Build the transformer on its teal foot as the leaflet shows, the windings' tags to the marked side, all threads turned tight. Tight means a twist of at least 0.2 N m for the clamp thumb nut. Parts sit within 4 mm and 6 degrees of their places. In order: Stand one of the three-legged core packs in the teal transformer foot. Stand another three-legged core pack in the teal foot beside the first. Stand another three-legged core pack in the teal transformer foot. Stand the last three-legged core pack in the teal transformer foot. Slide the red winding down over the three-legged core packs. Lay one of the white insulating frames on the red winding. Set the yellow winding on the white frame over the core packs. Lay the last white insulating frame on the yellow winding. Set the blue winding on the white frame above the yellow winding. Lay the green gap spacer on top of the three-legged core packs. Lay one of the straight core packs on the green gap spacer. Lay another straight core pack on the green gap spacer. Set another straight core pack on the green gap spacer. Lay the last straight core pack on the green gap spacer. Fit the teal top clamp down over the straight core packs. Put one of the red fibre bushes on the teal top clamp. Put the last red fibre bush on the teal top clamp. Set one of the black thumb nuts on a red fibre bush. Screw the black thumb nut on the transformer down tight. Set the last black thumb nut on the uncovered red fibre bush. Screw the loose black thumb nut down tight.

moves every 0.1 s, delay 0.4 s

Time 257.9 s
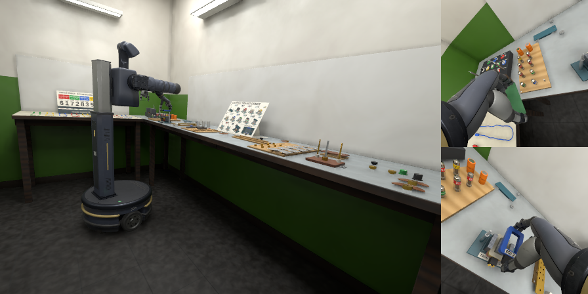C511 R361515774502600501572498570089t515494624i523598625m506598626r490543556l478542551e400467699 L297494805500600500447500415055t515501625i515407627m506455563r490457556l478458551e208464762

R500517499
R500511499e499513499
R500508499e499513499
R501504500t502523502i499487501e500507499
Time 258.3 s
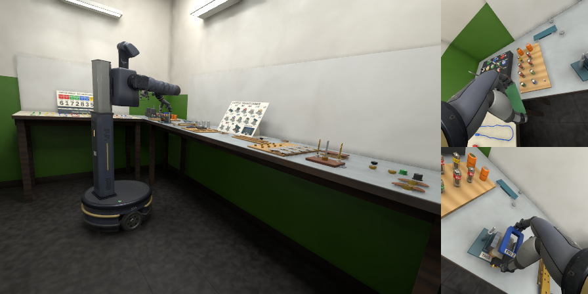C511 R361524774502600502572497570089t515494624i523598625m506598626r490543556l478542551e400472699 L297494805500600500447500415055t516501625i515407627m506455563r490457556l478458551e208464762

Re499504500
hold
Lt499488501
hold
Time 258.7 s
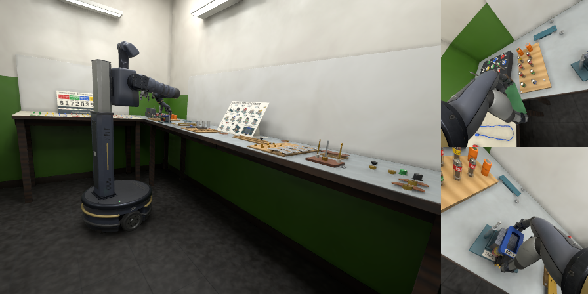C511 R361529774502600502572497570089t515494624i523598625m506598626r490543556l478542551e400477699 L297494805500600500447500415055t516501625i515407627m506455563r490457556l478458551e208465762

R500502500
R500505500
R500506500
R500505500t500517502i500490501m500493500
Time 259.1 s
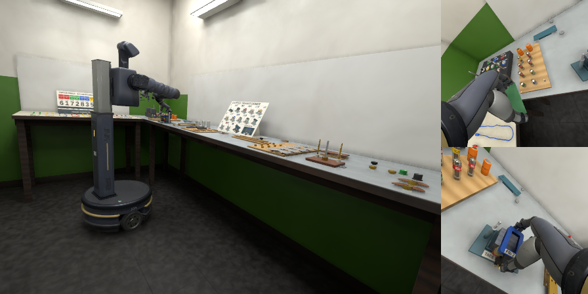C511 R361529774502600502572497569089t515494624i523598625m506598626r490543556l478542551e400477699 L297494805500600500447500415055t516501625i515407627m506455563r490457556l478458551e208464762

R500503500t500506501i500497501m500498500
Rt500499500i500501500m500501500
Rt500498500i500502500m500502500
Rt500497500i500503500m500503500
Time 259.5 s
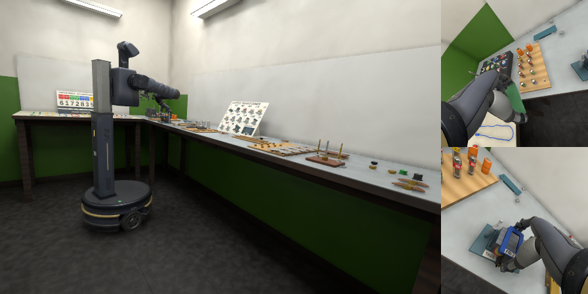C511 R361531774502600502572497570089t515494624i523598625m506598626r490543556l478542551e399479698 L297494805500600500447500415055t515501625i515407627m506455563r490457556l478458551e208464762

Rt500497499i500504500m500504500
Rt500496499i500505499m500505500r500500503l500498504
Rt500498499r500499504l500499503
Rt500499500r500498507l501498506
Rr500499504l501500503
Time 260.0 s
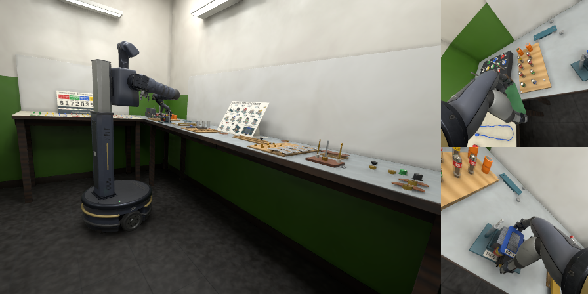C511 R361531774502600502572497570096t515490624i523601625m506601626r490543556l478542551e399479698 L297494805500600500447500415055t515501625i515407627m506455563r490457556l478458551e208464762

Rr500501503l500500503
Rr500500502l500500502
Rr500499503
hold
